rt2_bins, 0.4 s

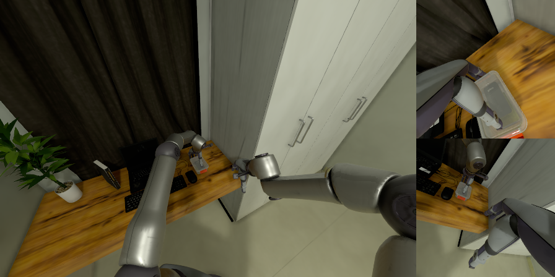R 492 80 240, 0 0 -100, 83 56 0, 106, tips 16 -12 136, 28 115 137, 5 116 138, -18 116 134. L 666 412 49, -10 -14 -98, -57 -80 17, 106, tips 17 12 136, 28 -115 137, 5 -113 138, -18 -116 134. Camera 48 37 803, 72 34 -61, 43 -90 0

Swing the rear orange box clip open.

0 128 128 128 128 128 128 0 128 128 128 128 128 128 128 128 128 128 128 128 129 129 126 127 129 128 0 128 128 128 128 128 128 128 125 127 128 128 128
